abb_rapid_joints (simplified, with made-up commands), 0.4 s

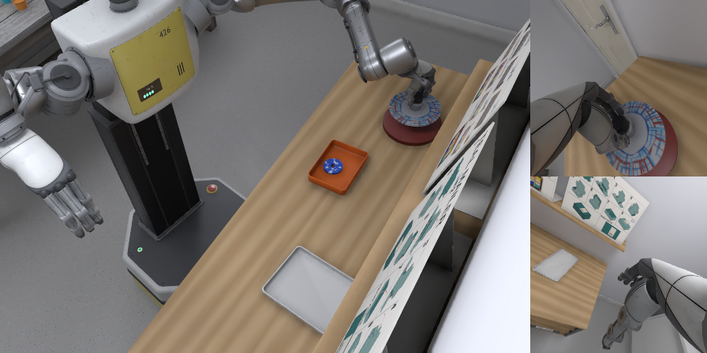R joints 58 116 -27 109 -71 77 -157, 445 -409 495, 0 0 -100, 100 0 0, 104, tips 9 -10 133, 25 112 135, 7 113 135, -11 113 131. L joints 36 72 -45 108 45 -105 124, 578 539 121, 1 0 -100, -6 -100 0, 39, tips 14 -23 134, 25 -78 136, 6 -79 136, -11 -78 131. Torso joints 727. Base. Camera 1070 -523 1187, -46 41 -78, 73 68 -7
T_ROB_R: MoveAbsJ [57.9,115.9,-27.2,109.3,-71.1,77.0,-156.7], v10, fine, tool0;
T_ROB_R: g_MoveTo 103.7;
T_ROB_R: Set_thumb [8.8,-10.0,133.1];
T_ROB_R: Set_index [24.9,112.2,134.9];
T_ROB_R: Set_middle [6.5,112.7,135.3];
T_ROB_R: Set_ring [-11.4,113.1,131.3];
T_ROB_L: MoveAbsJ [35.9,72.4,-45.1,108.2,45.4,-105.1,124.2], v10, fine, tool0;
T_ROB_L: g_MoveTo 39.0;
T_ROB_L: Set_thumb [14.1,-23.3,133.9];
T_ROB_L: Set_index [25.1,-78.4,135.7];
T_ROB_L: Set_middle [6.5,-78.6,135.5];
T_ROB_L: Set_ring [-11.1,-78.4,130.9];
Set_torso [726.7];
Set_base [0.0,0.0,0.0];

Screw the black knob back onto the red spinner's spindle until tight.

T_ROB_R: MoveAbsJ [57.9,115.8,-27.2,109.3,-71.1,77.0,-156.7], v10, fine, tool0;
T_ROB_L: MoveAbsJ [36.7,72.6,-46.1,108.1,46.0,-105.5,124.4], v10, fine, tool0;
T_ROB_L: g_MoveTo 39.1;
T_ROB_L: Set_thumb [13.7,-23.1,133.9];
T_ROB_L: Set_index [25.1,-78.3,135.7];
T_ROB_L: Set_middle [6.5,-79.3,135.6];
